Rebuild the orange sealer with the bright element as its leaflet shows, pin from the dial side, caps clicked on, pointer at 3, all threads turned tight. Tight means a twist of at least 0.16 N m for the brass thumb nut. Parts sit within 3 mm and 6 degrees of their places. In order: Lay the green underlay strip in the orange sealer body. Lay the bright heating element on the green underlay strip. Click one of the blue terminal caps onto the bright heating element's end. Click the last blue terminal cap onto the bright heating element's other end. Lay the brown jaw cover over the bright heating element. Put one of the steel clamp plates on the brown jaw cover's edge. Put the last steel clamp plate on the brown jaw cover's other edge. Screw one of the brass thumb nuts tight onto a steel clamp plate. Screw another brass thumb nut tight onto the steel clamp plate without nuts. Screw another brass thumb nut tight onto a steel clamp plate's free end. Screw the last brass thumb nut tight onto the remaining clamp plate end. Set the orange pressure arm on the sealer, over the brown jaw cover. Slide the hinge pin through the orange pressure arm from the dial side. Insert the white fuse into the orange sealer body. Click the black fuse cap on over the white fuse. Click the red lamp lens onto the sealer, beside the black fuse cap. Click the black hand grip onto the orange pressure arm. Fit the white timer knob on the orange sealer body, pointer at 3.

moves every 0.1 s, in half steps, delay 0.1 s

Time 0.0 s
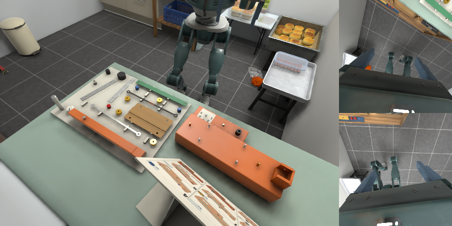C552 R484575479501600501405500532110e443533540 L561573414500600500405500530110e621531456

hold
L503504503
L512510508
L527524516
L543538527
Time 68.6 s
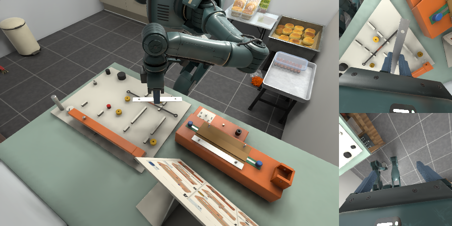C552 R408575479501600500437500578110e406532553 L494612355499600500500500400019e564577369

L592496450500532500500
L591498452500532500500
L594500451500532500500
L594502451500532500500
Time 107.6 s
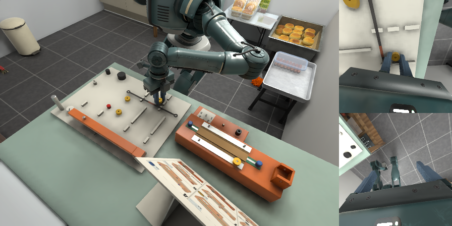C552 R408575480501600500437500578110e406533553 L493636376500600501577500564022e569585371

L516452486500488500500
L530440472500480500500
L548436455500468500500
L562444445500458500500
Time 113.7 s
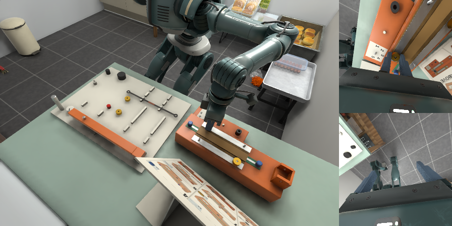C552 R408575479501600500437500578110e406533553 L536621335497600501456500410022e591572386

L503500499497614501500
L501500498497616501500
L501500498497614501500
L501498498499612502500
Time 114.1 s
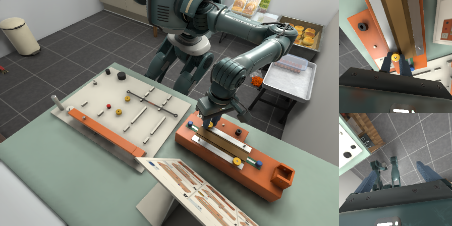C552 R408575480501600500437500578110e406533553 L536621335498600501404498472022e591573386

L500498500499592502500
L500500500499560502510
L500500500499490502500
L500500500500424500500
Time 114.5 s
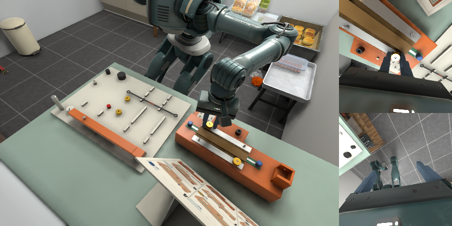C552 R408575480501600500437500578110e406533553 L536621335498600502403498526029e591573386

L500500500500392500500
L500500500500386500500
L500498500503384499500
L500500500503386499500
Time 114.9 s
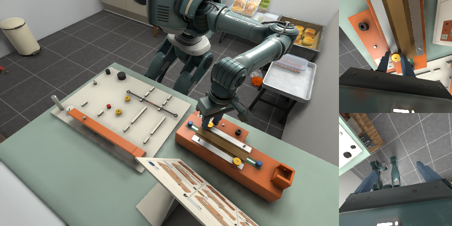C552 R408575480501600500437500578110e406533553 L536621335498600501412499452032e591572386

L500500500501386498500e501508498
L500500500500384500500
L498500499500384500500
L500502500503384499500
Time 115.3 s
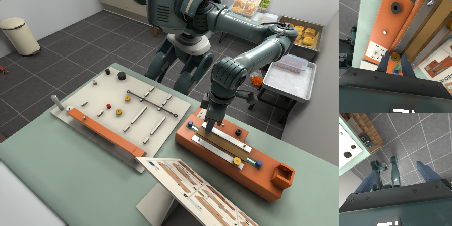C552 R408575480501600500437500578110e406533553 L536621335498600501477500403032e591573386

L500500500503386499500
L500500500501386498500
L500500500501386498500
L500500500501386498500
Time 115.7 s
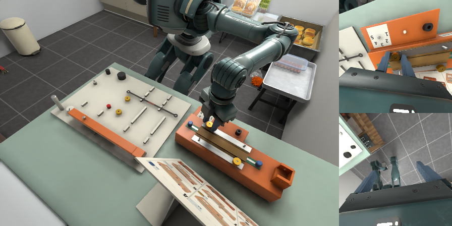C552 R408575480501600500437500578110e406533553 L536621335498600501557502418032e591573386

L500500500501386498500
L500500500501384498500
L500500500500384500500
L500500500500384500500e503504502
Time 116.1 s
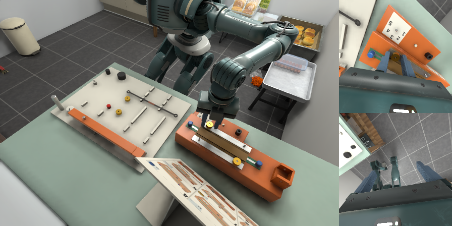C552 R408575480501600500437500578110e406533553 L536621335498600501599502488032e591572386

L500500500501386498500
L500500500503386499500
L500500500503386499500
L500498500501386498500
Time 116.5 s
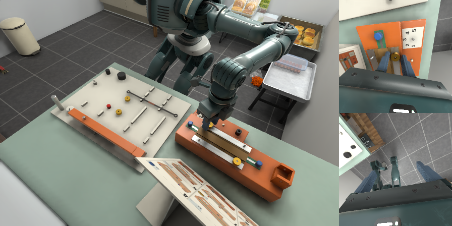C552 R408575479501600500437500578110e406533553 L536621335498600501576501566032e591573386

L500500500501386498500
L500500500500388500468
L500500500500408500500
L500500500502440501500
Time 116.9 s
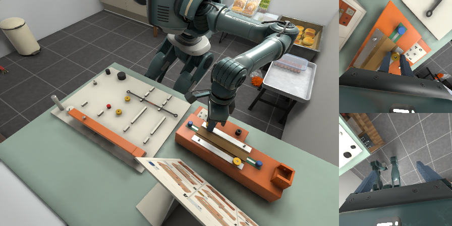C552 R408575480501600500437500578110e406533553 L536621335498600501505499600023e591572386

L500500500500510500500
L500500500500576500500e499508497
L500500500500608500500
L500500500500614500500
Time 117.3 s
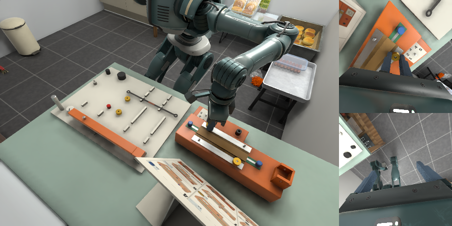C552 R408575479501600500437500578110e406533553 L536621335498600501524499597022e591572386

L500500500499616502500
L499500502499616502500
L499500502497614501500
L499500502499614502500
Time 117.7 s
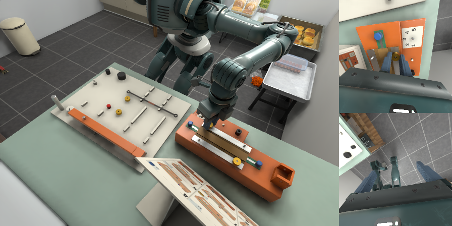C552 R408575479501600500437500578110e406533553 L536621335498600502588501547022e591573386

L499500502499616502500
L501500503499616502500
L502500501499616502500e503504502
L502500501501616503500
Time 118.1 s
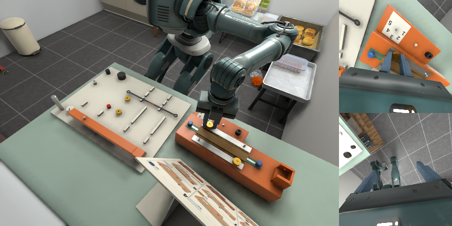C552 R408575479501600500437500578110e406533553 L536621335498600501594502465022e591572386

L502500501501614503500
L502500501499614502500
L502500501499616502500
L502500501499616502500
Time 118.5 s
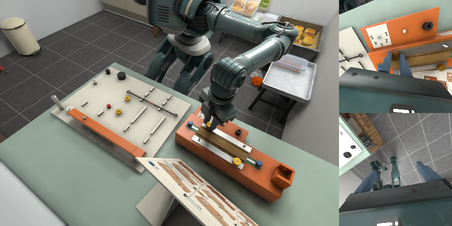C552 R408575479501600500437500578110e406533553 L536621335498600501537502407022e591573386

L502500501499612502500
L502500501497614501500
L502500501497614501500
L502500501497614501500e501506498
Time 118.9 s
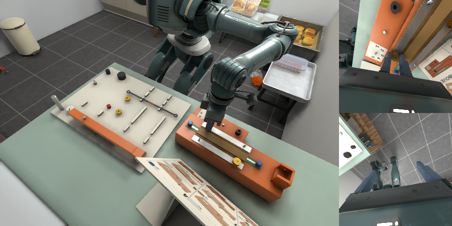C552 R408575479501600500437500578110e406533553 L536621335498600501456500410021e591572386

L502500501497614501500
L501500498499614502500
L501500498499616502500
L501500498499612502500
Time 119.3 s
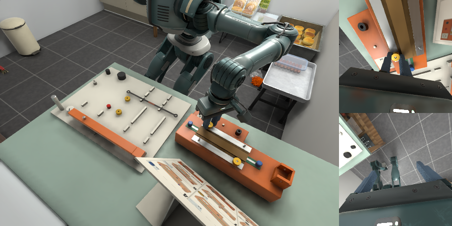C552 R408575480501600500437500578110e406533553 L536621335498600502404499472021e591573386

L500498500499592502500
L500498500499566502500
L500498500499536502500
hold
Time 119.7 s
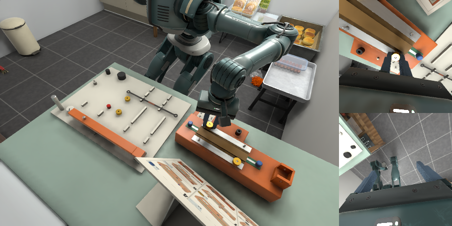C552 R408575479501600500437500578110e406533553 L536621335498600502405498531021e591573386

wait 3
L501498498
hold
hold
L501498498500454500510
L501498498500408500500
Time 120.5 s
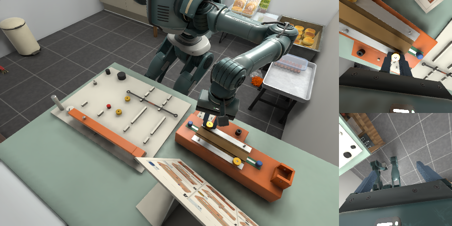C552 R408575480501600500437500578110e406533553 L536621335498600501405498531021e591573386

L502498501502386501500
L500500500502386501500e501508498
L500500500501386498500
L498500499501386498500
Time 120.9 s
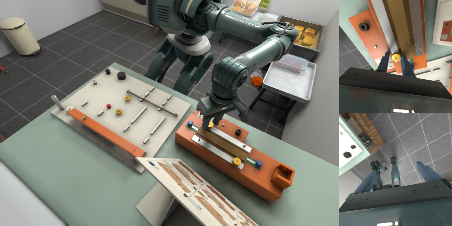C552 R408575480501600500437500578110e406533553 L536621335497600501412498452031e592573386

L499500502503384499500
L499500502502384501500
L502500501501386498500
L500500500501384498500
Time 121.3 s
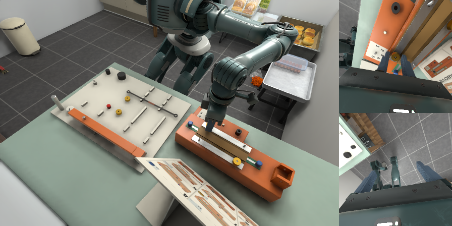C552 R408575480501600500437500578110e406533553 L536621335497600501477501403031e591573386

L498500499501386498500
L500500500501384498500
L500500500501386498500
L500500500500384500500
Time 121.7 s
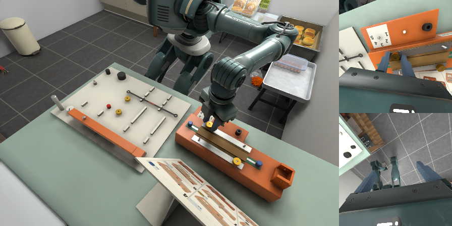C552 R408575479501600500437500578110e406533553 L536621335498600501557502418031e591573386

L500500500500384500500
L500500500502384501500
L500500500503386499500e501508498
L500500500501384498500
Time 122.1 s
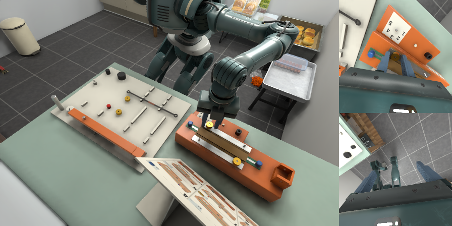C552 R408575480501600500437500578110e406533553 L536621335497600501599503488031e591572386

L498500499501386498500
L502502501501386498500
L500500500501384498500
L500500500501386498500
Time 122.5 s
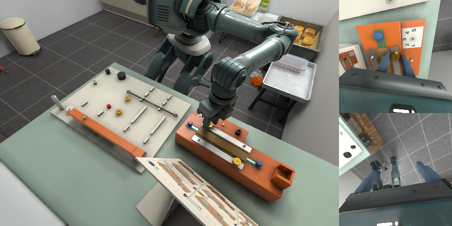C552 R408575479501600500437500578110e406533553 L536621335498600501575501566031e591573386

L500500500502386501500
L500500500502388501469
L500500500501408498500
L500500500501442498500
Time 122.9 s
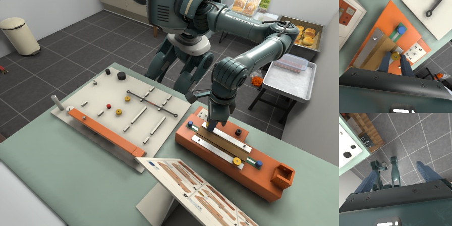C552 R408575480501600500437500578110e406533553 L536621335498600501504499600024e591572386

L500500500500510500500
L500500500499576502500
L500500500499608502500e502504501
L500500500499616502500
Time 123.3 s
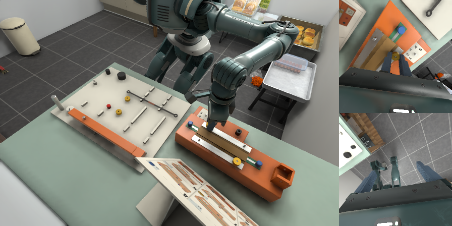C552 R408575479501600500437500578110e406533553 L536621335498600501525499597020e591572386

L500500500499614502500
L500500500499616502500
L499500502497614501500
L501500503496614502500
